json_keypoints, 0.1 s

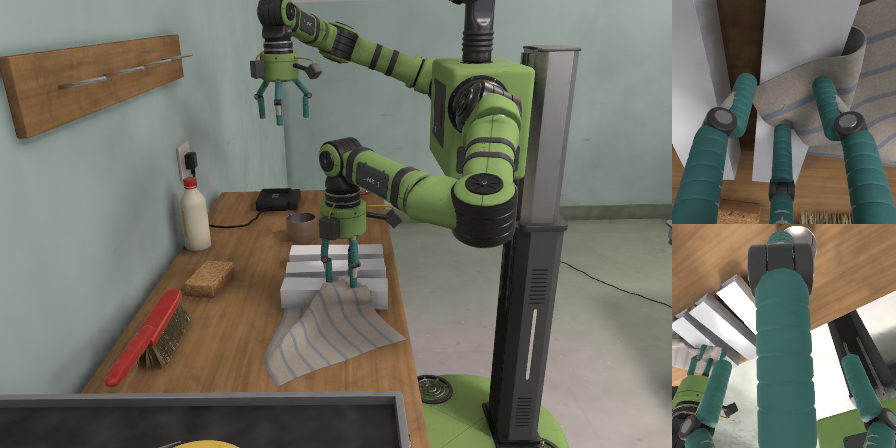R 476 2 294, 0 0 -100, 0 -100 0, 102. L 341 305 55, 0 0 -100, -55 84 0, 45. Camera 324 1224 519, 3 -93 -36, -100 -2 -3
{"right": {"points": [476.4, 1.6, 414.3, 476.5, 62.7, 294.4, 476.4, -59.3, 294.3]}, "left": {"points": [340.5, 305.0, 174.6, 322.9, 331.9, 54.5, 358.4, 277.5, 54.7]}}

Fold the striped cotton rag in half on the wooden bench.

{"right": {"points": [476.6, 1.6, 414.3, 476.7, 62.6, 294.3, 476.5, -59.3, 294.2]}, "left": {"points": [340.8, 304.9, 183.6, 322.7, 332.2, 63.6, 358.5, 277.3, 63.6]}}
